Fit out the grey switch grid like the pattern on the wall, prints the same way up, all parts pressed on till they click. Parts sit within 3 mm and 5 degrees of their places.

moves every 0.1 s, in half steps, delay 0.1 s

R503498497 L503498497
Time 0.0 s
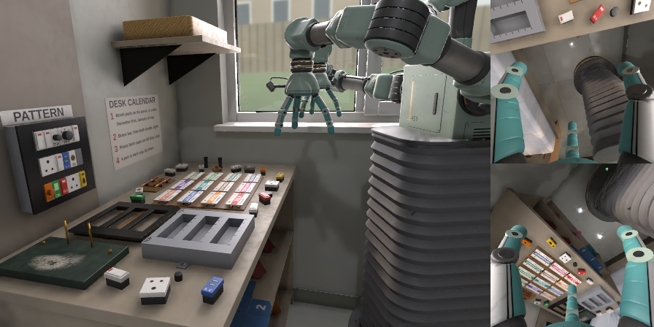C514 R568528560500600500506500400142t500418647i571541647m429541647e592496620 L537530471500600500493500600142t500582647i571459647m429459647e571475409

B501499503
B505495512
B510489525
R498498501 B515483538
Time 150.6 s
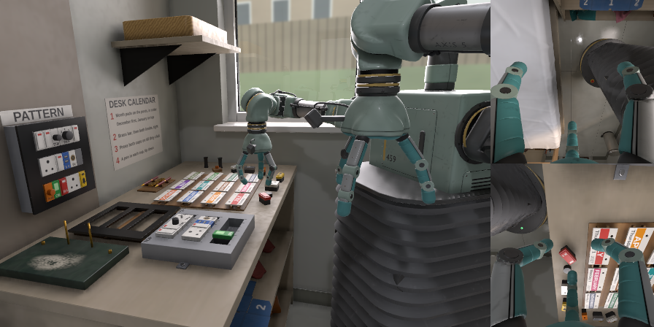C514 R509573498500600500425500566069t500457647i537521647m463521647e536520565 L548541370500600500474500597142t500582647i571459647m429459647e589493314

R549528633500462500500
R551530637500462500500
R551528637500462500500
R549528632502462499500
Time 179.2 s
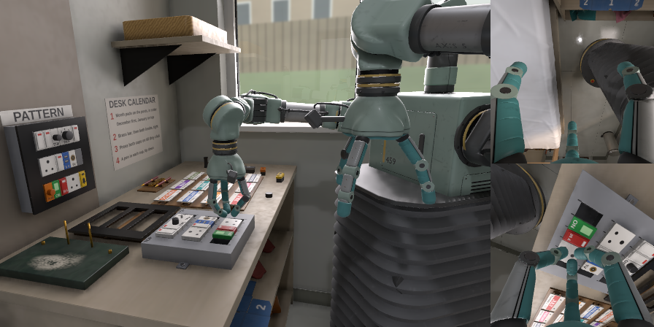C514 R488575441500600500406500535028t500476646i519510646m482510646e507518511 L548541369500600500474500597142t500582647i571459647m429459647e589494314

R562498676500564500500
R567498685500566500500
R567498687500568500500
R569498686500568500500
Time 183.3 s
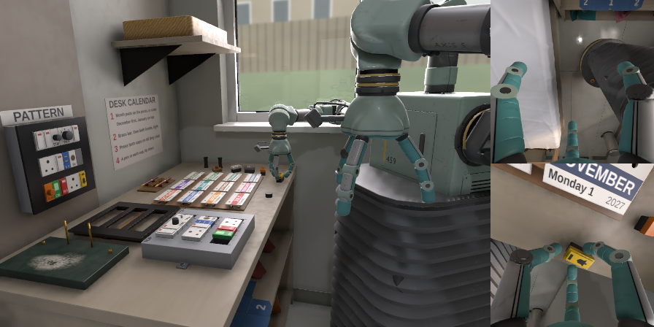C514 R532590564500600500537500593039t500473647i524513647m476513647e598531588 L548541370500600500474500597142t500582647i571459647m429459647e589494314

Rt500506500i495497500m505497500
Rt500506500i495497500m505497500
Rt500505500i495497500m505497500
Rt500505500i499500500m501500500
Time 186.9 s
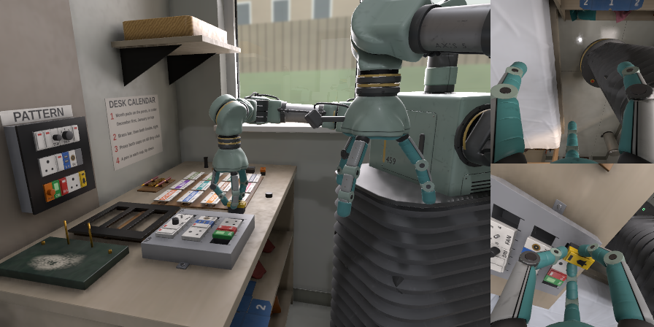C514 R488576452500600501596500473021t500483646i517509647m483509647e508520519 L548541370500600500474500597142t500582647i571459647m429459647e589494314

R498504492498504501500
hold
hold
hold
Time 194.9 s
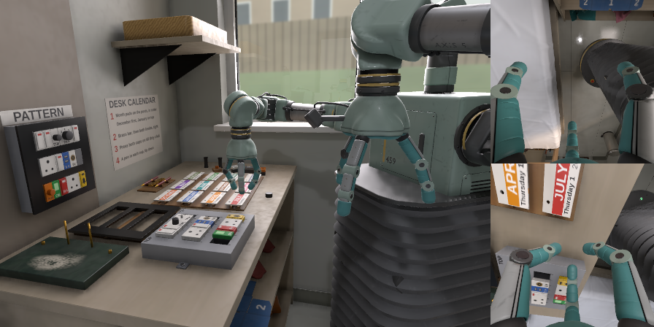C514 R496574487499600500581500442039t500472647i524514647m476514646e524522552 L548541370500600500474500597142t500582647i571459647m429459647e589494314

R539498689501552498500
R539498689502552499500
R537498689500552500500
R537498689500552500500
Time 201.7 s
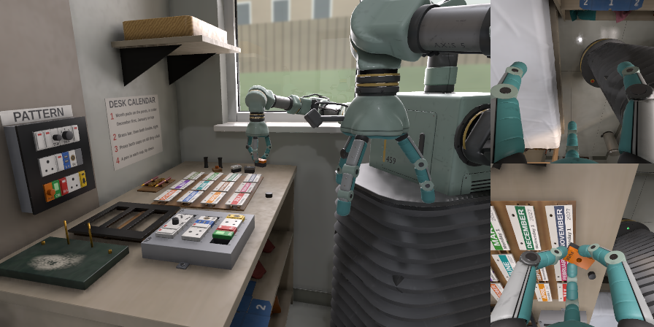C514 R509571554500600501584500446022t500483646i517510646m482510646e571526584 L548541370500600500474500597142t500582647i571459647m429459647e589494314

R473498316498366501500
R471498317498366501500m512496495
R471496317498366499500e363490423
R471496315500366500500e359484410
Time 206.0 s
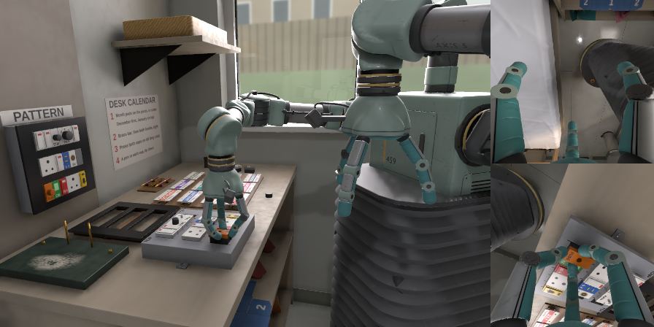C514 R486581420500600500404500529022t500484646i517510646m483511646e506518488 L548541370500600500474500597142t500582647i571459647m429459647e589494314

hold
hold
hold
Rt500503499i494498498m506497498
Rt500501500i499500500m501500500
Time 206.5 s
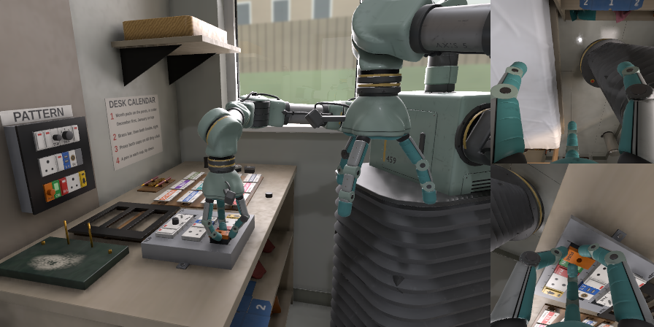C514 R486581420500600500404500529022t500483646i518510646m483511646e506518488 L548541370500600500474500597142t500582647i571459647m429459647e589494314

Rt500499500i501501500m499501500
Rt500497500i502501500m498501500
Rt500496500i503502500m497502500
R501500502m497502500
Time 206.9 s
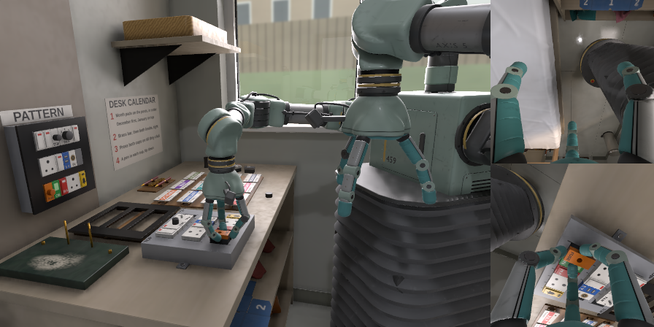C514 R486582420500600500404500529028t500480646i520511646m480512646e506518488 L548541370500600500474500597142t500582647i571459647m429459647e589494314

R501498502t500496500m498501500
hold
hold
Ri499500500
R501492502
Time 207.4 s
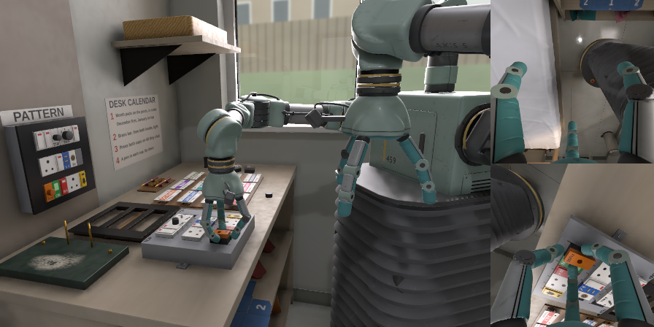C514 R486582420500600500404500529033t500476646i522512647m479513646e506518488 L548541370500600500474500597142t500582647i571459647m429459647e589494314

R502480501
R502472501t500504500i496498500m503497500
R502468501
R499474502t500504500i496497500m504497500
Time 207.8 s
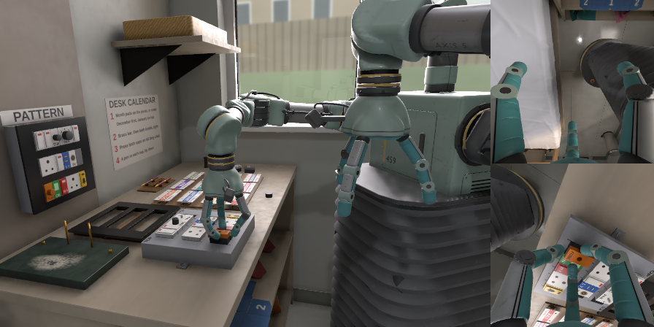C514 R486579420500600500404500529027t500479646i519511647m481511646e506516488 L548541370500600500474500597142t500582647i571459647m429459647e589494314

R491482505t500504500i496497500m504498500
R486492508t500504500i496497500m504498500
R484496509t500504500i495498500m504498500
R486498508t500504500i495498500m504498500
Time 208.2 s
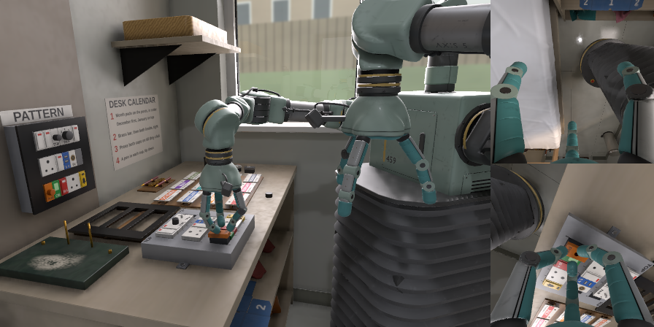C514 R484577421500600500404500529017t500484646i514508647m485509646e506515488 L548541370500600500474500597142t500582647i571459647m429459647e589494314

R491496505t500504500i495498500m504498500
Rt500504500i495497500m504498500
Rt500504500i495497500m504498500
Rt500504500i495497500m504497500
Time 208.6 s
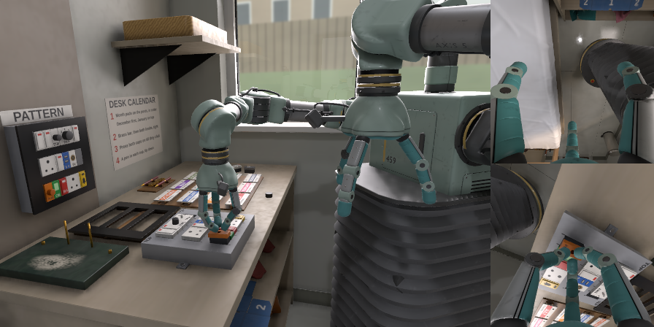C514 R483577421500600500404500529006t500489646i508505647m489506647e506515488 L548541370500600500474500597142t500582647i571459647m429459647e589494314

Rt500505500i495497499m504497500
Rt500505500m504497500
Rt500505500i497498499m505497500
Rt500503499i495497498m504498498
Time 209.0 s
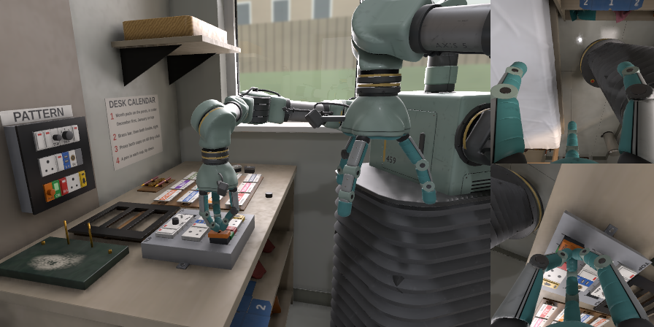C514 R482577421500600500404500529000t500493648i506504648m492504648e506515488 L548541370500600500474500597142t500582647i571459647m429459647e589494314

Rt500505497i493495496m506497496
Rm507496496
R501504504
R501516504t500505498
R501528504m506497497
R501534502
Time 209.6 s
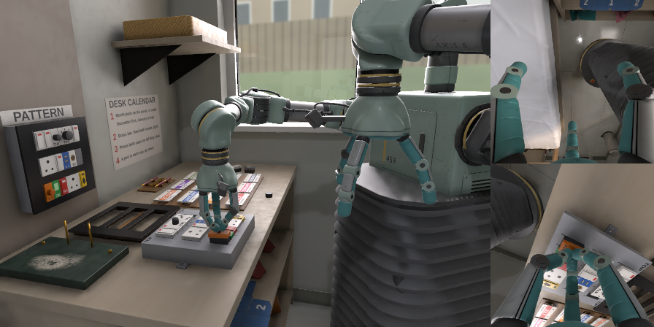C514 R482578421500600500404500529000t500493647i506504648m493504647e506516488 L548541370500600500474500597142t500582647i571459647m429459647e589494314

R503540503t500512494i485491491m515492491
R501544504t500527482i468481471m532482472
R501542504t500538467i457475447m542476449
R502538506t500539464i457475443m543476444
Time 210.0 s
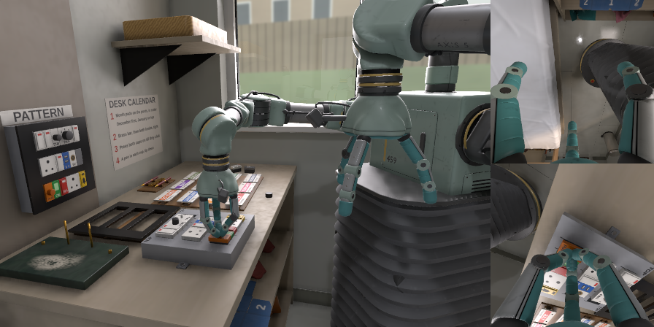C514 R482582421500600500404500529000t500494647i504503647m494503646e506518488 L548541370500600500474500597142t500582647i571459647m429459647e589494314

R502532506t500538465m542476445
Rt500537466i458474445m542476446
hold
hold
R502516506
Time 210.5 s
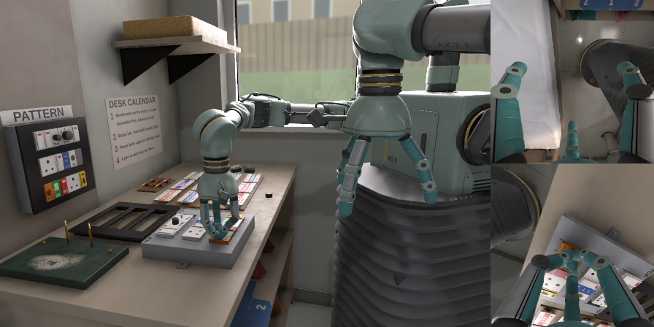C514 R482582421499600499404500529000t500495646i504503646m495503646e506519487 L548541370500600500474500597142t500582647i571459647m429459647e589494314

R502498508t500537467i458475446m542476448
R501472512502502499500t500525479i468480465m532482466
R501450525502506499500t500499495i494496491m506497491
R503444553500516500500t500480501i517509500m484510500
R505456588500528500500t500479502i520511502m482512502
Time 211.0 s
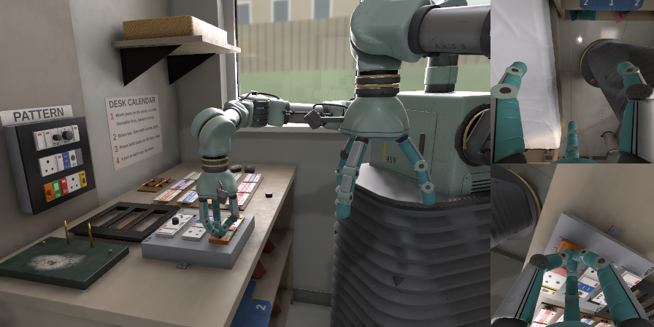C514 R482579422500600500405500530000t500492644i505503644m493502644e506515490 L547541369500600500474500597142t500582647i571459647m429459647e589493314

R505478630500544500500
R502492662500556500500e511508653
R502498685500564500500e522514669
R503498695500566500500i501501500e537516677
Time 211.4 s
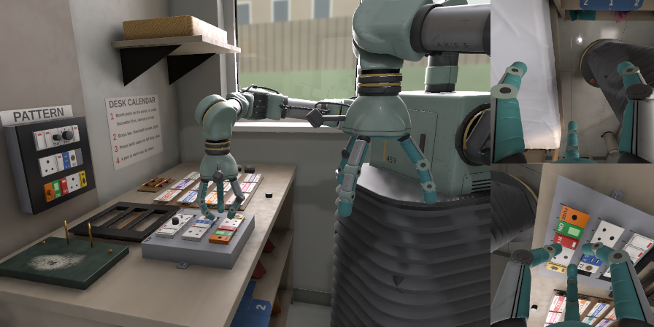C514 R482575441500600500414500551038t500473647i523513647m477514647e507514511 L548541370500600500474500597142t500582647i571459647m429459647e589494314

R503498697500568500500e548518669
R504496699500568500500e560514662
R504498699500568500500
R504498699500568500500
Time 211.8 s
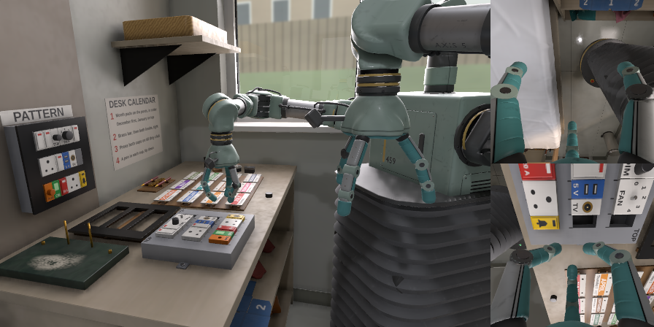C514 R482575472500600500438500578039t500472647i524514647m476514647e516516538 L548541370500600500474500597142t500582647i571459647m429459647e589494314

R503498697500568500500
R503498697502568499500
R503498697502568499500
R503498697502568499500
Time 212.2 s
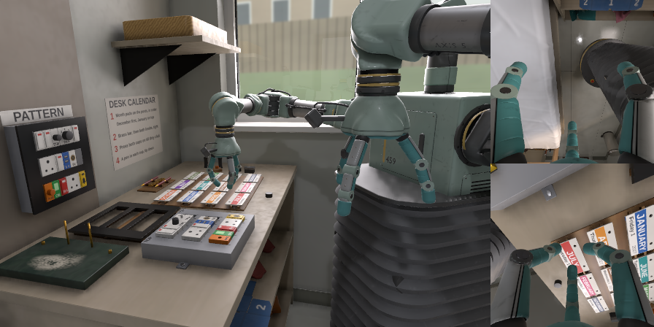C514 R482575502499600500469500595039t500472647i524514647m476514647e530518559 L548541370500600500474500597142t500582647i571459647m429459647e589494314

R505498696500568500500
R503498695500568500500
R505498694500568500500
R503498695502568499500
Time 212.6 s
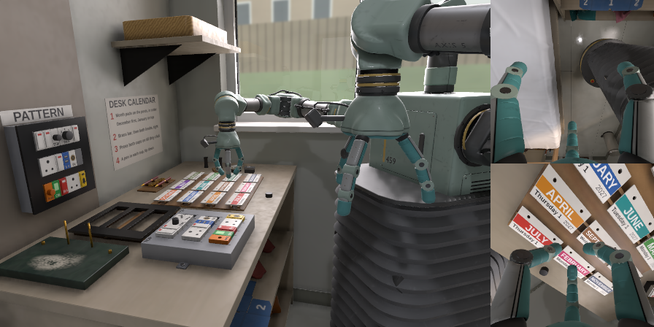C514 R483575532500600499506501600039t500472647i524514647m476514647e544521571 L548541370500600500474500597142t500582647i571459647m429459647e589494314

R503496697502568499500
R503496697502568499500
R505496696502568499500
R505498694502568499500
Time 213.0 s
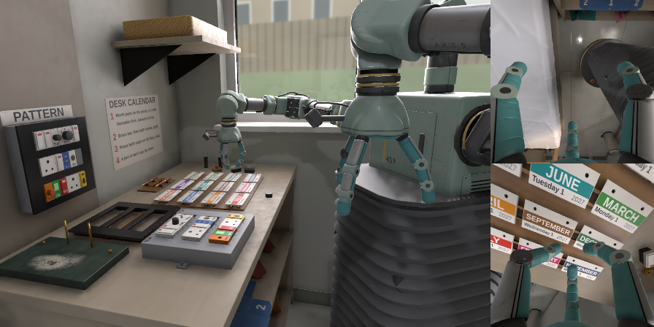C514 R482575563500600499541500591039t500472647i524514647m476514647e552523576 L548541370500600500474500597142t500582647i571459647m429459647e589494314

R505498688502566501500
R505502680502564501500
R504520655502554501500
R503538624502544501500
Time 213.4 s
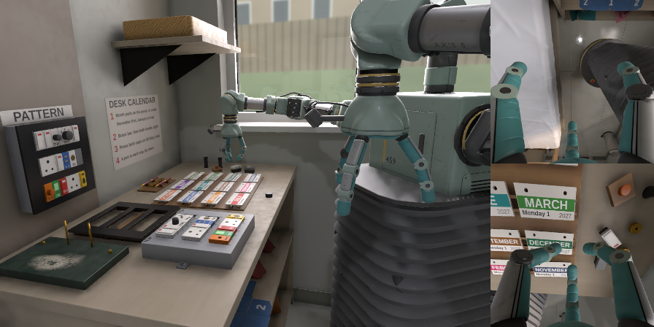C514 R483576592500600499570500571039t500472647i524514647m476514647e550523575 L548541370500600500474500597142t500582647i571459647m429459647e589494314

R503548582502528501500
R501544548502516501500
R502528520
hold
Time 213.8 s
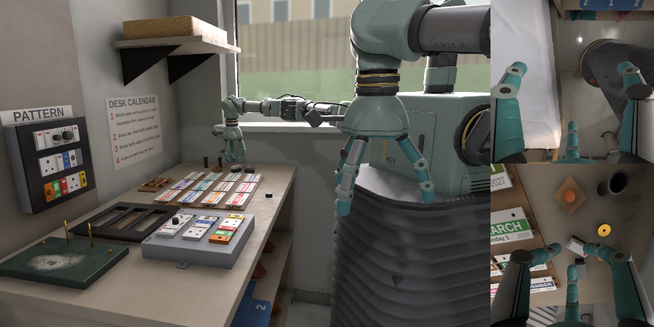C514 R483583606500600500581500559039t500472647i524514647m476514647e545525572 L548541370500600500474500597142t500582647i571459647m429459647e589494314

hold
hold
hold
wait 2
R503496495
